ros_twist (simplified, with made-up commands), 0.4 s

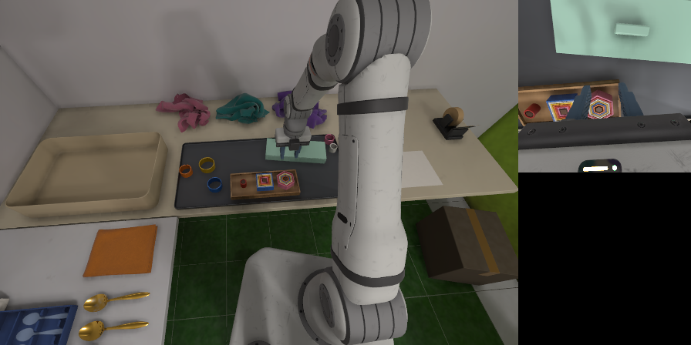R 527 146 898, 0 0 -100, 26 -97 0, 41. Camera -6 162 1559, 55 10 -83, 18 -98 0

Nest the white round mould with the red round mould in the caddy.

twist: {linear: {x: 0.138, y: -0.186, z: -0.006}, angular: {x: 0.00, y: 0.00, z: 0.00}}
gripper: {position: 0.041}
